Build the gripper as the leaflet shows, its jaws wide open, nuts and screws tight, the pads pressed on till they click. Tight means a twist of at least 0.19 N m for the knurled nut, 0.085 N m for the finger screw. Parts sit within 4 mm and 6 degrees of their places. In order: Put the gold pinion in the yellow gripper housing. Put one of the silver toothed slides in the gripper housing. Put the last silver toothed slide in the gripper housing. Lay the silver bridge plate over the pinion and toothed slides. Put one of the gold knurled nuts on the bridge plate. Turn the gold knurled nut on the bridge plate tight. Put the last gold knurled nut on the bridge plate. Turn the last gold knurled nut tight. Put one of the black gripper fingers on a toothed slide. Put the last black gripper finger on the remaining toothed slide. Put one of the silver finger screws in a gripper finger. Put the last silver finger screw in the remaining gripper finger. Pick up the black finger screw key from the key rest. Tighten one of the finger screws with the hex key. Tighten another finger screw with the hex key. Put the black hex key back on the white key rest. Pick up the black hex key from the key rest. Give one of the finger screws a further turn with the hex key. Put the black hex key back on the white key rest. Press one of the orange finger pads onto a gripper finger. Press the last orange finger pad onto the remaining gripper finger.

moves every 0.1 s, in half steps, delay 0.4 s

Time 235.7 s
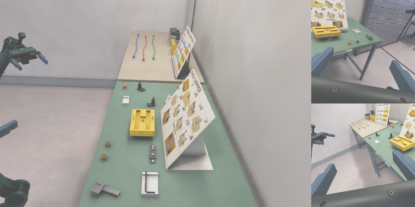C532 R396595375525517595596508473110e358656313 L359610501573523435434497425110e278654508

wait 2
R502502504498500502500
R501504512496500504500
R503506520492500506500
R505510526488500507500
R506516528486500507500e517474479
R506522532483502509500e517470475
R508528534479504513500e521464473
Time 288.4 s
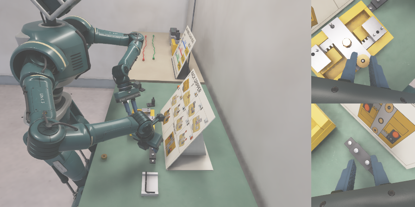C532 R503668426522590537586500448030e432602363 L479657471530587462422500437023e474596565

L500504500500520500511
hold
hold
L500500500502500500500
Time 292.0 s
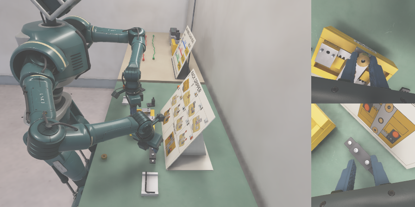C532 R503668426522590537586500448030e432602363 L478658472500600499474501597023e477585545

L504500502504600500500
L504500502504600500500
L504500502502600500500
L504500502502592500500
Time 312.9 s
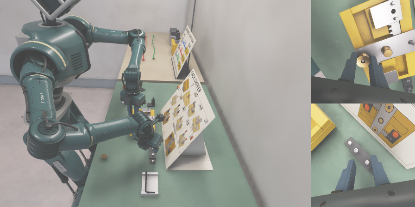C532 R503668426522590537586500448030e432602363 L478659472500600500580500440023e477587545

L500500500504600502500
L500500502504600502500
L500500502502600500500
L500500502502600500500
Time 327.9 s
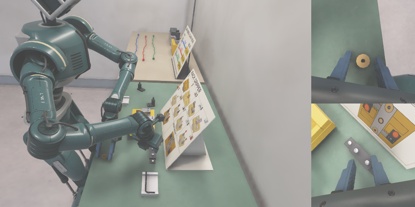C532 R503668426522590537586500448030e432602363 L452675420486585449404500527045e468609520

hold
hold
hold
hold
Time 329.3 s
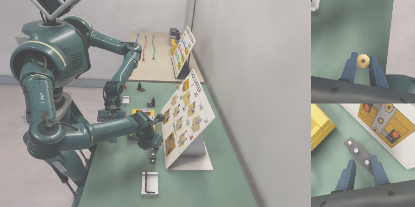C532 R503668426522590537586500449030e432602363 L460658429499587451400499500023e473598527

L569482571500464498500
L569490573498464498500
L567496573496464498500
L567504573496464496500
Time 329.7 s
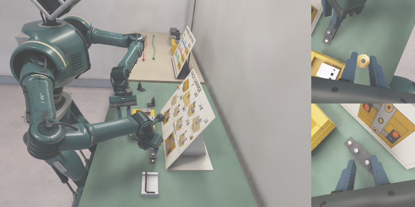C532 R503668426522590537586500448030e432602363 L476647445515588456405500468023e477589543

L565516569494464496500
L559524562494466496500
L542528544496476498500
L524528526498486498500
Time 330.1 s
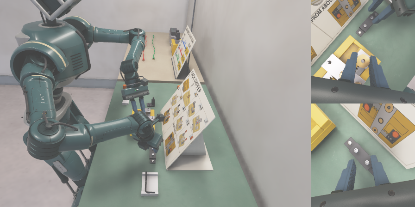C532 R503668426522590537586500448030e432602363 L489646459527587459416501446023e476588554

L510518510498494498500
hold
L500500500
hold
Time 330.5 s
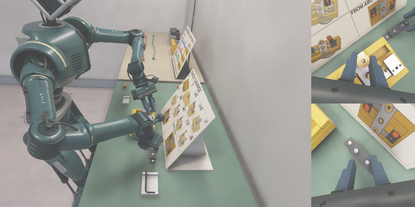C532 R503668426522590537586500448030e432602363 L500651471537585463429500429023e474592565

hold
L502504500
L504508498
L502512498
L500512500e500502498
L500514500e500502498
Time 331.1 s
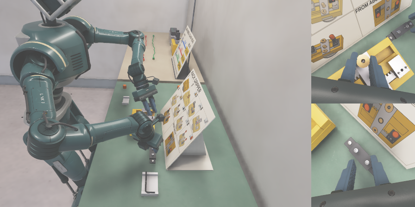C532 R503668426522590537586500448030e432602363 L501653472538585463430500428023e474593566

L500514500e500504496
L500510500
hold
hold
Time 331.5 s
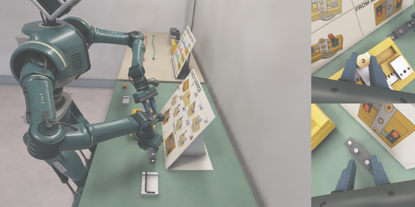C532 R503668426522590537586500448030e432602363 L502656472538585463430500428023e474594565

L500500500500514500500
L498500498500528500500
L498500500502534500500
L498500500500532500514
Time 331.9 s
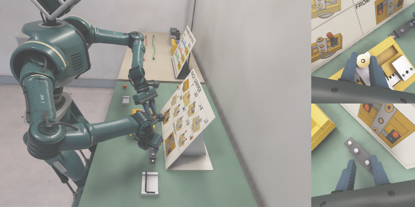C532 R503668426522590537586500448030e432602363 L502657472538585463430500428023e474595565

L500500500500520500511
hold
hold
L500500500502500500500
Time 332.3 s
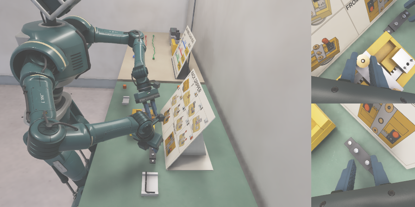C532 R503668426522590537586500448030e432602363 L502657471530585456417500444024e473594567

L498502500510500504500
L500502502518498510500
L502502502524498514500
L500502502528500516500
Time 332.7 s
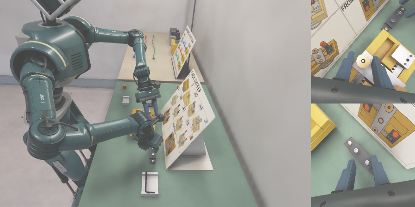C532 R503668426522590537586500448030e432602363 L502657471527585454414500449034e473593568

L500502502528500516500
L500500504528500516500
L500500504530498516500
L500498502528498516500
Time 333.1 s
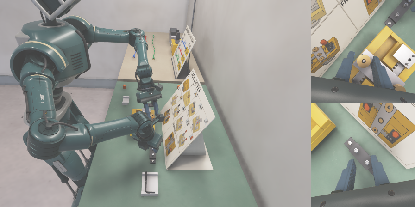C532 R503668426522590537586500448030e432602363 L501658472520592467414500449034e475590562

L498498502524500514500
L498498502520500510500
L500500502512500506500
hold
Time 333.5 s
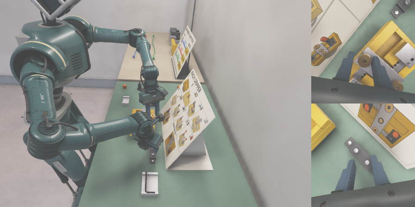C532 R503668426522590536586500448030e432602363 L501658472507599488414500448034e477587550

hold
L500500500500500500466
hold
hold
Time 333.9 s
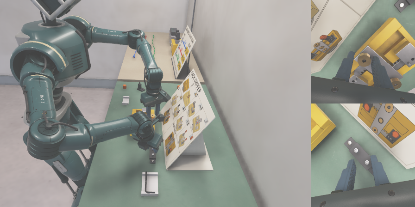C532 R503668426522590537586500448030e432602363 L501658473500600500414500449034e477587541

hold
L504500502500506498500
L504500502500544500500
L504500502502584500500
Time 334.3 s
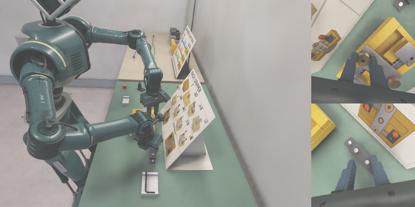C532 R503668426522590537586500448030e432602363 L500658472499600500414499449024e477587541

L504500502502600500500
L504500502502604502500
L504500502502606502500
L504500502502606502500
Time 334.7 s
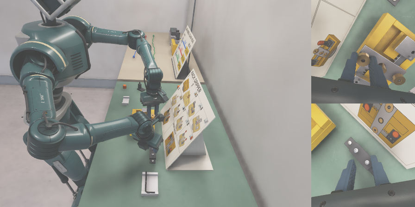C532 R503668426522590537586500448030e432602363 L500658472499600500405499470023e477587541

L504500502502606502500
L504500502502604502500
L504500502502604502500
L504500502502606502500
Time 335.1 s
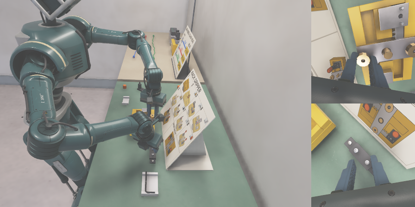C532 R503668426522590537586500448030e432602363 L500658472500600500412500547023e477587541

L504500502502606500500
L504500502502606500500
L504500502504606500500
L504500502504604500500
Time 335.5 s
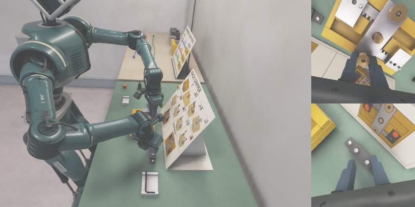C532 R503668426522590537586500448030e432602363 L501658472500600499472500596023e477588542

L504500502504604500500
L504500502502598500500
L504500504502562500500
hold
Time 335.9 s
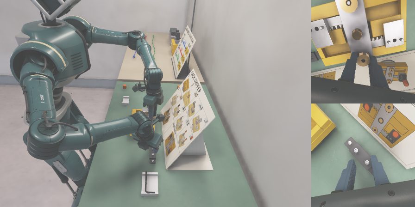C532 R503668426522590537586500448030e432602363 L501658472500600499549501587023e477588542

hold
hold
L504500504502500500514
L504500504502500500510
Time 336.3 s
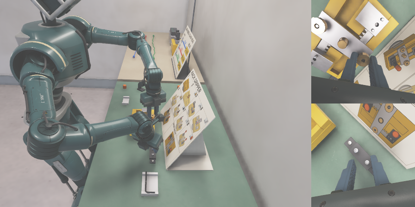C532 R503668425522590537586500448030e432602363 L501658472500600499588500547023e477588542

hold
hold
L500500498500478498500
L500500498498438498500
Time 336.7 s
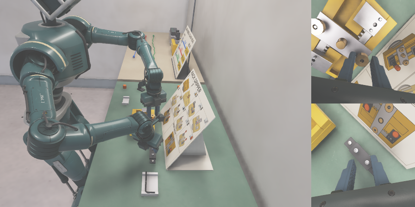C532 R503668426522590537586500448030e432602363 L501658473500600500588500547034e477588542

L500500500498410498500
L500500500498400498500
L500500500498398498500e500490500
L500500500498400498500
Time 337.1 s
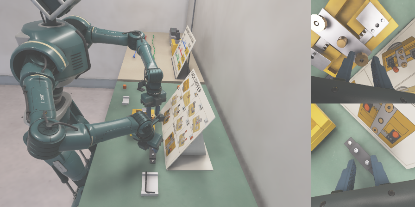C532 R503668426522590537586500448030e432602363 L501658473500600500581500558033e477588541

L500500500500400500500
L498500500498400500500
L500500500498400498500
L500500500500400498500
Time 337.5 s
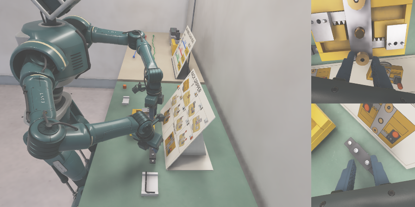C532 R503668426522590537586500448030e432601363 L501658473501600500509500600033e477587541

L500500500500400498500
L500500500498400498500
L500500500498400498500
L500500500498400498500
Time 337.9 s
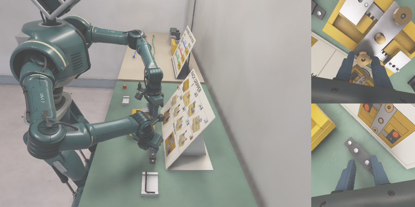C532 R503668426522590537586500449030e432601363 L501658473500600500445500584033e477587541

L500500500498400498500
L500500500498398498500
L500500500500398498500
L500500500500400498500e500490496
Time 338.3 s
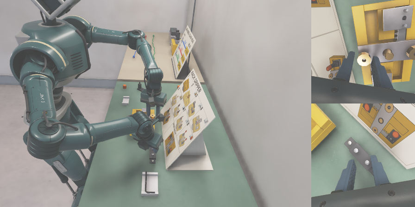C532 R503668426522590537586500449030e432601363 L501658472500600500403500523033e477587541

L500500500498400498500
L500500500498400498500
L500500500498400498500
L500500500498400498500
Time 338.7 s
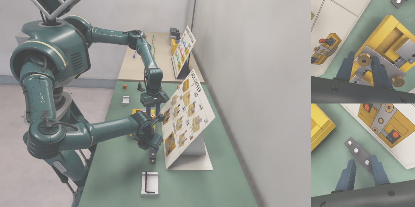C532 R503668426522590537586500448030e432601363 L501658472500600500415500448033e477587541

L500500500500400498500
L500500500500400498500
L500500500498400498500
L500500500498400498500
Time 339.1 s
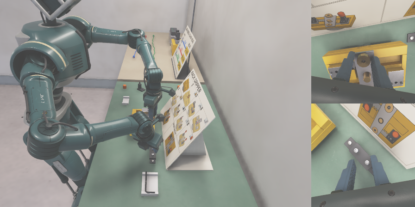C532 R503668426522590537586500448030e432602363 L501658472500600500474500403033e477586541

L500500500498400498500
L500500500498400498500
L500500500498400500500e500492500
L500500500498398500500
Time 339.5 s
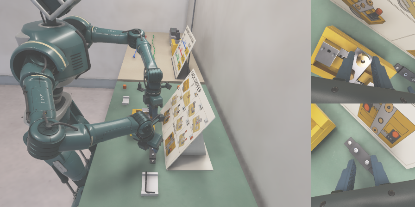C532 R503668426522590537586500448030e432602363 L501658472500600500548500413033e477585541

L500500500500422498500
L500500500500464500500
L500498500500492500500
hold
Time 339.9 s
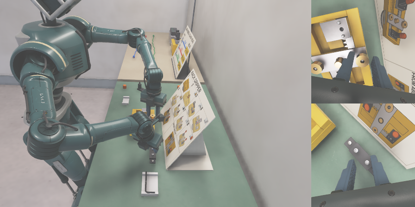C532 R503668426522590537586500448030e432602363 L501658472500600500596500471033e477585541

L500500500500500500467
hold
hold
L502500500
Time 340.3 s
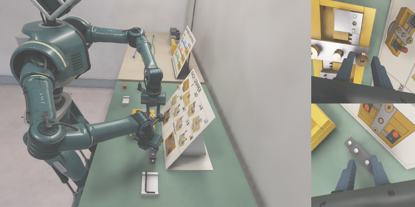C532 R503668426522590537586500448030e432602363 L501658472500600500600500496033e477584540

hold
hold
L502500500500524500500
L502500500500568500500
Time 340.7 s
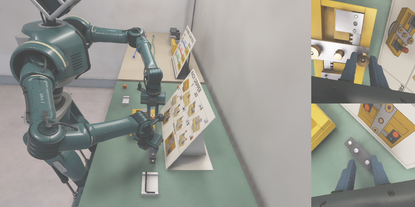C532 R503668426522590537586500448030e432602363 L500658472500600500600500497023e477584540

L502500500502598500500
L502500500502606502500
L502500500502608502500
L502500500502608502500
L500500500502606502500
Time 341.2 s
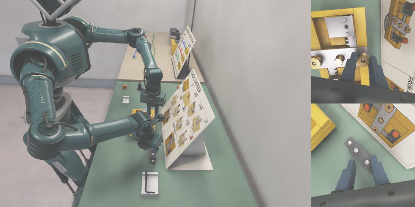C532 R503668426522590537586500448030e432602363 L500658472500600500593500464023e477584541

L500500502502606502500
L500500502504608502500
L500500502504608502500
L500500502504608502500
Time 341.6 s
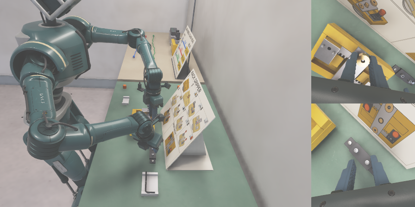C532 R503668426522590537586500448030e432602363 L501658472500600499537499407023e477585541

L500500502504606502500
L500500502504606502500
L500500502502608500500
L502500502502608500500
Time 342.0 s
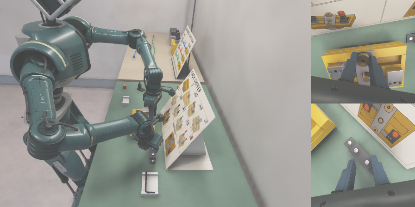C532 R503668425522590537586500448030e432602363 L501658472500600499448499414023e477586541

L502500502502606502500
L502500504502606502500
L502500504502606502500
L502500504504606502500
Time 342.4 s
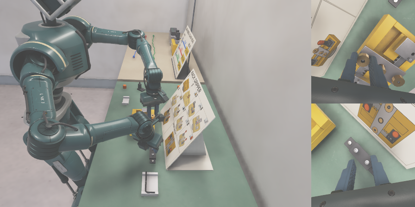C532 R503668425522590537586500448030e432602363 L500658472500600499405500469023e477587541

L502500502504608502500
L502500502502608502500
L502500502502606502500
L504500502502606500500
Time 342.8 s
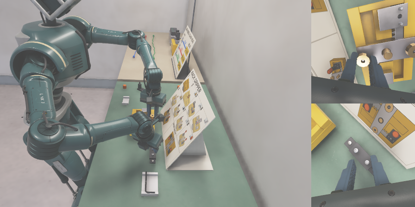C532 R503668425522590537586500448030e432602363 L500658472500600499412500548023e477587542

L504500502504608500500
L504500502504608500500
L504500502504606502500
L504500502504606502500
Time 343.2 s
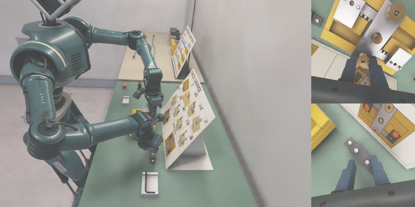C532 R503668426522590537586500448030e432602363 L500658472500600499485501599023e477588542

L502500500502606500500
L502500500502582500500
L502500500502540500500
hold
